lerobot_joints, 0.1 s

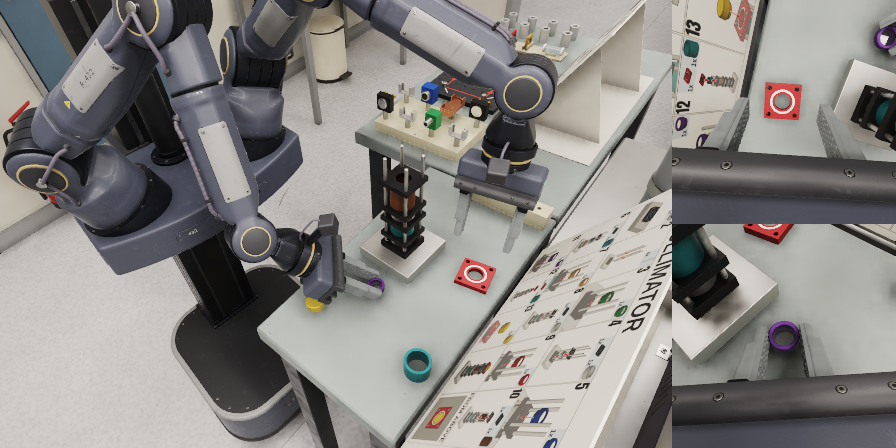R joints -53 68 -42 111 136 45 37, 505 79 20, 49 59 -64, 77 -64 1, 28. L joints -18 54 -44 65 32 68 84, 614 214 114, 7 -25 -97, -96 -28 1, 64. Torso joints 584. Base. Camera 834 -220 630, -56 41 -72, 67 74 -9
{"right_j1.pos": -52.8, "right_j2.pos": 68.3, "right_j3.pos": -41.9, "right_j4.pos": 110.6, "right_j5.pos": 136.0, "right_j6.pos": 45.3, "right_j7.pos": 37.4, "right_grip.pos": 26, "left_j1.pos": -18.3, "left_j2.pos": 53.9, "left_j3.pos": -44.3, "left_j4.pos": 65.0, "left_j5.pos": 32.1, "left_j6.pos": 68.2, "left_j7.pos": 84.1, "left_grip.pos": 58, "t1.pos": 584.3, "forward.pos": 0.0, "left.pos": 0.0, "turn_left.pos": 0.0}

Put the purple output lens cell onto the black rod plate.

{"right_j1.pos": -53.2, "right_j2.pos": 66.7, "right_j3.pos": -42.0, "right_j4.pos": 111.1, "right_j5.pos": 134.7, "right_j6.pos": 44.3, "right_j7.pos": 38.1, "right_grip.pos": 0, "left_j1.pos": -18.3, "left_j2.pos": 53.9, "left_j3.pos": -44.3, "left_j4.pos": 65.0, "left_j5.pos": 32.1, "left_j6.pos": 68.2, "left_j7.pos": 84.1, "left_grip.pos": 58, "t1.pos": 584.4, "forward.pos": -0.1, "left.pos": 0.1, "turn_left.pos": 0.0}
